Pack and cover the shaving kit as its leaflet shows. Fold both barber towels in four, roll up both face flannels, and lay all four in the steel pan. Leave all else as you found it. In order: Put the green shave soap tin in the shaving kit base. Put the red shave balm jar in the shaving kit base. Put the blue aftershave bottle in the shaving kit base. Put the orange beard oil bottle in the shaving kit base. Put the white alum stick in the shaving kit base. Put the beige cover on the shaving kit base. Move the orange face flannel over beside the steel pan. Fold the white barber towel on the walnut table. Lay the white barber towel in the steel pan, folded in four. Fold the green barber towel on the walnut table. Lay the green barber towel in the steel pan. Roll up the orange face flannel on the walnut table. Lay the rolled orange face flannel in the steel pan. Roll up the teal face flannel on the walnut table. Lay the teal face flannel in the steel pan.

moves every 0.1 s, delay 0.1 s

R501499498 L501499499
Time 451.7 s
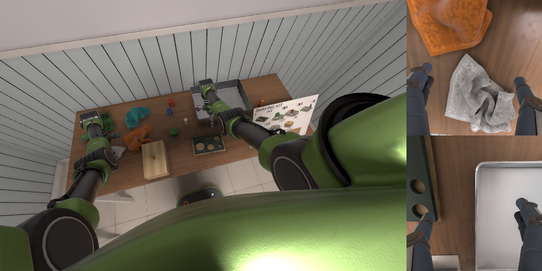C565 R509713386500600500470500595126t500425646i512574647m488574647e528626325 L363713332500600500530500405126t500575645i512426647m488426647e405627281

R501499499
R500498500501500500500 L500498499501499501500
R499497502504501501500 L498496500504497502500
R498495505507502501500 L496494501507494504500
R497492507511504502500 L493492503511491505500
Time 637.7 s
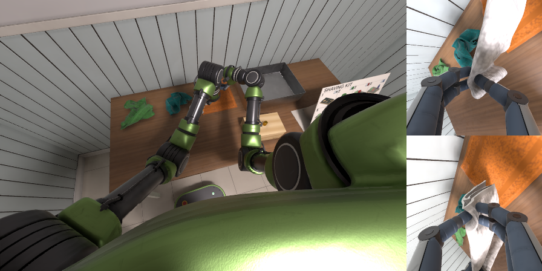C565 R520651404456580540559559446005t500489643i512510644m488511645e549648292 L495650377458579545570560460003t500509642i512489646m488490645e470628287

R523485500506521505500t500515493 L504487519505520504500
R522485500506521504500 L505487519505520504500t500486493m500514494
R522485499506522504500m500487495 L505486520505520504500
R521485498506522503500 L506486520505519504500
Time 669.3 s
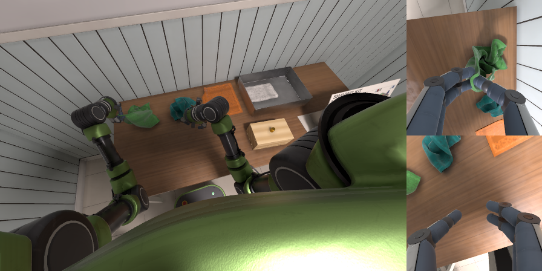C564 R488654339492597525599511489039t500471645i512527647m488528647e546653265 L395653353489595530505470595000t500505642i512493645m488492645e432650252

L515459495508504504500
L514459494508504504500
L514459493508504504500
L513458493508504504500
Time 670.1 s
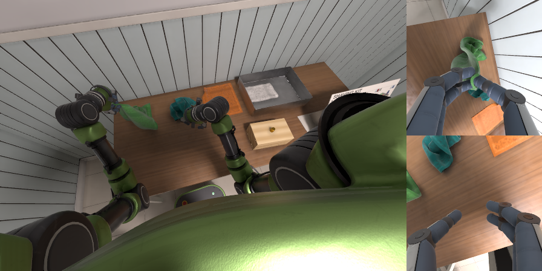C564 R488654339492597525599511489039t500471645i512527647m488528647e546653265 L404626350484587547517455588000t500505642i512493645m488493645e432649255

L513459492508504504500
L513459492508504504500
L513459492508504504500
L512463493507503504500
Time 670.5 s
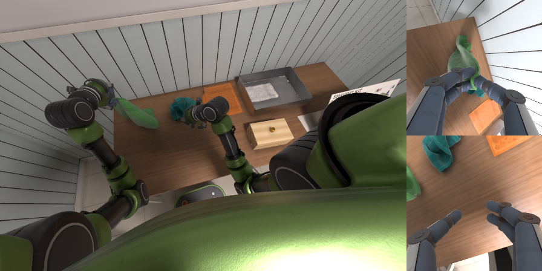C564 R488654339492597525599511489039t500471645i512527647m488528647e546653265 L407613348482581555522449583000t500505642i512493645m488493645e431648259

L511468493506502504500i500512495
L508476495
L505484496503501502500
hold
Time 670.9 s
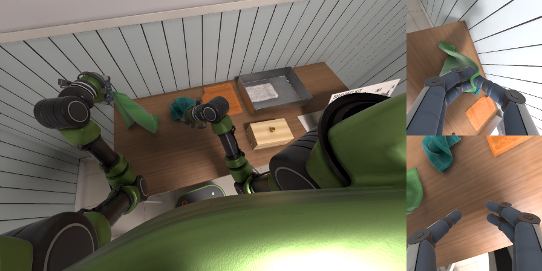C564 R488654339492597525599511489039t500471645i512527647m488528647e546653265 L410604347480577560526445580000t500505642i512493645m488493645e430647262

hold
hold
hold
hold
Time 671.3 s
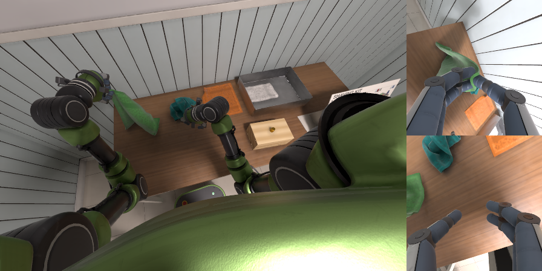C564 R488654339492597525599511489039t500471645i512527647m488528647e546653265 L411602347480576561527444579000t500505642i512493645m488493645e430646263

L501499499
hold
hold
hold
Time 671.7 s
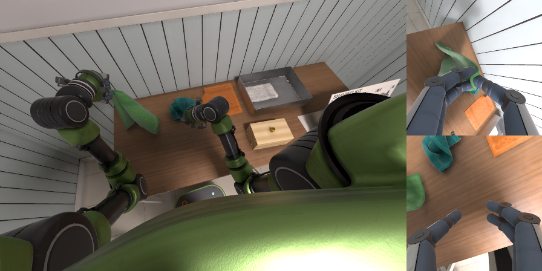C564 R488654339492597525599511489039t500471645i512527647m488528647e546653265 L411602347480576561527444579000t500505642i512493645m488493645e430646263

hold
hold
hold
hold
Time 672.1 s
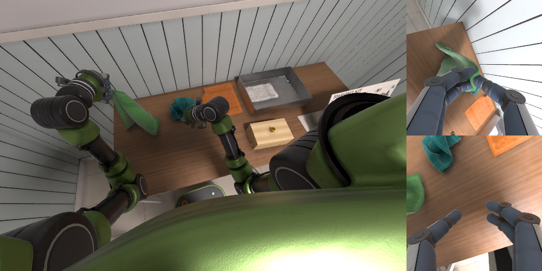C564 R488654339492597525599511489039t500471645i512527647m488528647e546653265 L411602347480576561527444579000t500505642i512493645m488493645e430646263

hold
hold
hold
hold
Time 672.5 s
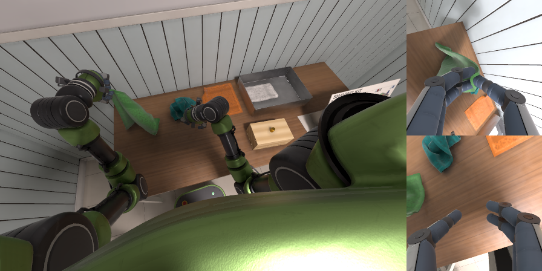C564 R488654339492597525599511489039t500471645i512527647m488528647e546653265 L411602347480576561527444579000t500505642i512493645m488493645e430646263

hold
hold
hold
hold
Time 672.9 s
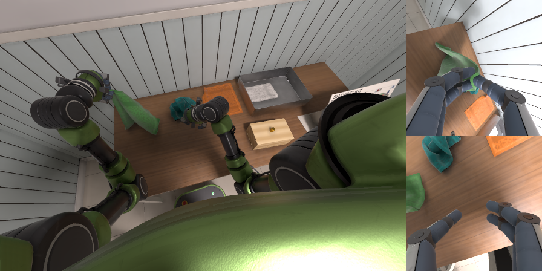C564 R488654339492597525599511489039t500471645i512527647m488528647e546653265 L411602347480576561527444579000t500505642i512493645m488493645e430646263

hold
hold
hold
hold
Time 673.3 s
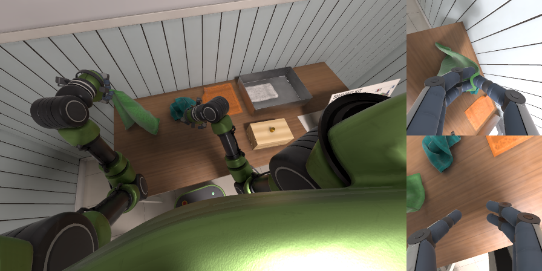C564 R488654339492597525599511489039t500471645i512527647m488528647e546653265 L411602347480576561527444579000t500505642i512493645m488493645e430646263

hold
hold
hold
L502501498499501500500
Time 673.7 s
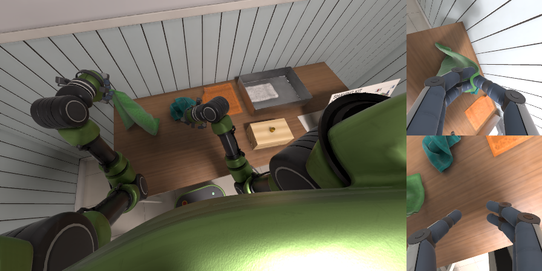C564 R488654339492597525599511489039t500471645i512527647m488528647e546653265 L411602347480576561527444579000t500505642i512493645m488493645e430646263

L503503496498501500500
L505508492496502500500
L508514488494504500500
L512520483491505500500
